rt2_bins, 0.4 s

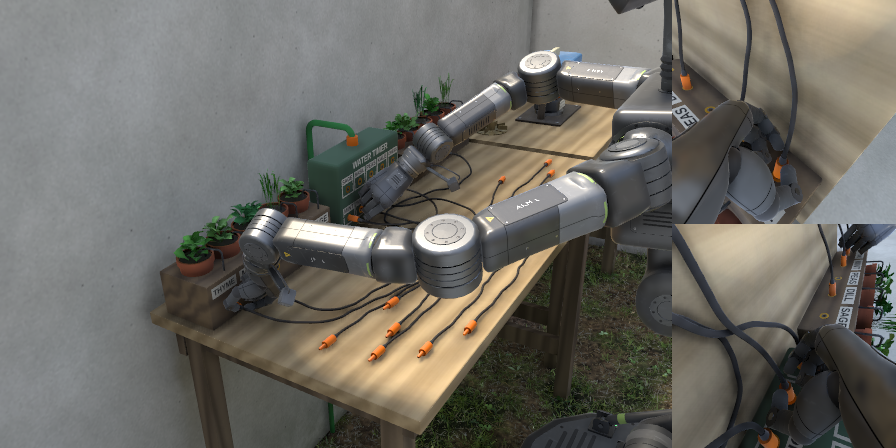R 641 49 831, 67 -5 -74, -3 100 -9, 10, tips 18 29 107, 18 65 108, 6 43 74, -10 40 66, -21 39 62. L 641 520 834, 67 33 -67, 7 86 50, 9, tips 19 -30 107, 18 -64 108, 7 -43 70, -10 -41 61, -22 -40 55. Base. Camera -141 1270 1524, 53 -73 -44, -83 -56 -6

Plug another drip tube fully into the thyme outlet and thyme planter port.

0 127 128 128 128 128 128 229 128 128 128 128 128 128 128 128 128 128 128 128 127 129 128 126 128 127 128 128 128 231 128 128 128 128 128 128 128 127 129 128 129 131 127 127 129 128 128 128
